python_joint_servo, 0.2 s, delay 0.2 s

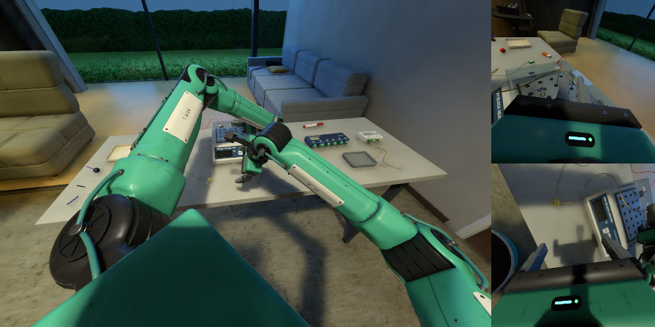R joints 72 -17 -73 88 -119 74 -36, 417 361 123, 6 61 -79, 71 53 47, 110. L joints 108 39 -144 75 -122 111 -48, 627 604 114, -25 95 -17, 97 25 -3, 15. Torso joints 516. Camera 117 60 513, 54 50 -67, 68 -74 0
right.servo_j([1.255, -0.297, -1.267, 1.529, -2.072, 1.297, -0.629])
right.gripper.move(0.110)
left.servo_j([1.879, 0.681, -2.507, 1.309, -2.123, 1.943, -0.835])
left.gripper.move(0.015)
torso.move(0.516)

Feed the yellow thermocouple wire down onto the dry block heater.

left.servo_j([1.898, 0.656, -2.493, 1.319, -2.107, 1.980, -0.835])
left.gripper.move(0.026)
